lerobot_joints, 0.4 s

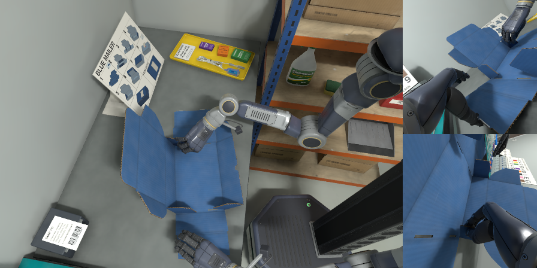R joints 11 17 5 80 37 -62 -107, 585 -238 849, 59 -23 -77, 35 94 -1, 0, tips 10 38 124, 21 48 125, 5 50 124, -13 52 123, -37 50 109. L joints -2 8 12 85 59 -53 -69, 548 123 875, 42 -33 -85, -67 52 -53, 96, tips 13 13 122, 21 -106 124, 4 -106 125, -13 -107 122, -28 -104 102. Torso joints 635. Base. Camera 549 269 1760, -2 -52 -85, -100 3 1
{"right_j1.pos": 10.6, "right_j2.pos": 17.2, "right_j3.pos": 5.3, "right_j4.pos": 79.8, "right_j5.pos": 37.4, "right_j6.pos": -61.6, "right_j7.pos": -106.8, "right_grip.pos": 0, "right_thumb_x.pos": 9.6, "right_thumb_y.pos": 37.6, "right_thumb_z.pos": 123.9, "right_index_x.pos": 20.9, "right_index_y.pos": 48.3, "right_index_z.pos": 124.9, "right_middle_x.pos": 5.3, "right_middle_y.pos": 50.4, "right_middle_z.pos": 124.3, "right_ring_x.pos": -12.9, "right_ring_y.pos": 52.2, "right_ring_z.pos": 122.9, "right_little_x.pos": -36.7, "right_little_y.pos": 49.7, "right_little_z.pos": 109.3, "left_j1.pos": -1.7, "left_j2.pos": 7.7, "left_j3.pos": 12.2, "left_j4.pos": 85.4, "left_j5.pos": 59.0, "left_j6.pos": -52.8, "left_j7.pos": -68.6, "left_grip.pos": 100, "left_thumb_x.pos": 13.0, "left_thumb_y.pos": 12.8, "left_thumb_z.pos": 122.2, "left_index_x.pos": 21.1, "left_index_y.pos": -105.9, "left_index_z.pos": 124.1, "left_middle_x.pos": 4.4, "left_middle_y.pos": -106.4, "left_middle_z.pos": 124.8, "left_ring_x.pos": -12.9, "left_ring_y.pos": -107.3, "left_ring_z.pos": 122.0, "left_little_x.pos": -28.1, "left_little_y.pos": -104.5, "left_little_z.pos": 102.2, "t1.pos": 635.1, "forward.pos": 0.0, "left.pos": 0.0, "turn_left.pos": 0.0}

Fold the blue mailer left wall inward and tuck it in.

{"right_j1.pos": 10.8, "right_j2.pos": 17.9, "right_j3.pos": 5.5, "right_j4.pos": 77.6, "right_j5.pos": 37.4, "right_j6.pos": -62.1, "right_j7.pos": -106.6, "right_grip.pos": 0, "right_thumb_x.pos": 19.2, "right_thumb_y.pos": 73.3, "right_thumb_z.pos": 106.0, "right_index_x.pos": 18.8, "right_index_y.pos": 30.1, "right_index_z.pos": 115.7, "right_middle_x.pos": 5.1, "right_middle_y.pos": 42.7, "right_middle_z.pos": 120.0, "right_ring_x.pos": -11.6, "right_ring_y.pos": 44.9, "right_ring_z.pos": 119.9, "right_little_x.pos": -25.7, "right_little_y.pos": 47.7, "right_little_z.pos": 108.2, "left_j1.pos": -13.8, "left_j2.pos": 5.9, "left_j3.pos": 6.9, "left_j4.pos": 96.9, "left_j5.pos": 9.9, "left_j6.pos": -41.0, "left_j7.pos": -11.6, "left_grip.pos": 100, "left_thumb_x.pos": 16.3, "left_thumb_y.pos": 11.9, "left_thumb_z.pos": 123.0, "left_index_x.pos": 21.1, "left_index_y.pos": -105.6, "left_index_z.pos": 124.0, "left_middle_x.pos": 4.4, "left_middle_y.pos": -106.4, "left_middle_z.pos": 124.8, "left_ring_x.pos": -12.8, "left_ring_y.pos": -107.3, "left_ring_z.pos": 122.0, "left_little_x.pos": -28.2, "left_little_y.pos": -104.1, "left_little_z.pos": 102.8, "t1.pos": 634.5, "forward.pos": 0.0, "left.pos": 0.0, "turn_left.pos": 0.0}
